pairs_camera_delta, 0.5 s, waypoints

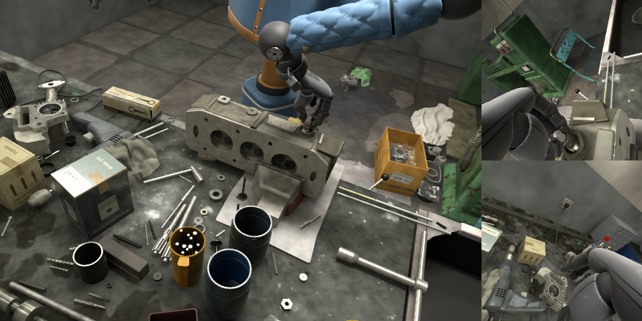R -260 -355 763, -9 73 68, -87 28 -41, 96, tips 17 -13 122, 29 106 124, 6 107 125, -18 107 121. L 156 -90 810, -9 73 68, -95 15 -28, 0, tips 6 -44 118, 25 -59 124, 6 -54 123, -14 -43 56. Camera 647, 9 -73 -68

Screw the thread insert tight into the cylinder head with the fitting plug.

R: position x=-1 y=+2 z=+0 rotation rx=+0.1 ry=+0.0 rz=+0.0 | L: position x=-3 y=+3 z=-4 rotation rx=-2.0 ry=+13.3 rz=+12.7 thumb thumb_x=+15 thumb_y=-26 thumb_z=-12 index index_x=-2 index_y=+21 index_z=-8 middle middle_x=+0 middle_y=+17 middle_z=-9 ring ring_x=+0 ring_y=+0 ring_z=+0
